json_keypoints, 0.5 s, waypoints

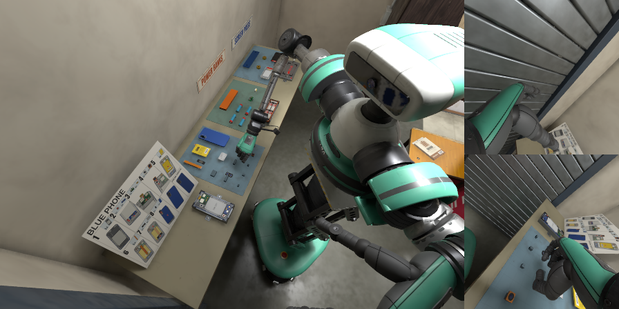R 281 -242 54, 18 2 -98, 55 83 12, 10, tips 18 30 106, 18 65 108, 6 44 74, -10 41 66, -21 39 59. L 332 321 686, 73 -55 -40, -62 -79 -4, 96, tips 15 12 123, 21 -106 124, 4 -106 125, -13 -107 122, -28 -104 102. Base. Camera 431 342 1000, -8 -55 -83, -98 17 -2
{"right": {"points": [259.4, -244.1, 172.3, 272.4, -254.0, 52.5, 288.8, -229.4, 55.9], "thumb": [17.6, 29.6, 106.5], "index": [17.6, 64.9, 107.9], "middle": [6.3, 43.8, 73.9], "ring": [-10.0, 40.7, 65.9], "little": [-20.8, 39.1, 59.5]}, "left": {"points": [244.4, 386.9, 734.6, 296.4, 274.9, 684.3, 367.7, 366.3, 688.3], "thumb": [15.1, 12.0, 123.1], "index": [21.1, -105.6, 124.2], "middle": [4.0, -106.2, 125.3], "ring": [-12.6, -106.9, 121.5], "little": [-28.1, -104.4, 102.2]}, "base": [0.0, 0.0, 0.000]}

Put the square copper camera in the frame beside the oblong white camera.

{"right": {"points": [236.4, -271.4, 161.7, 238.8, -278.9, 41.0, 255.4, -254.3, 43.5], "thumb": [17.6, 28.9, 106.3], "index": [17.6, 65.3, 107.7], "middle": [6.2, 43.1, 74.8], "ring": [-10.1, 40.9, 65.8], "little": [-20.5, 39.1, 59.5]}, "left": {"points": [244.8, 386.9, 734.4, 296.8, 275.0, 684.1, 368.1, 366.4, 688.2]}, "base": [0.1, 0.0, 0.000]}
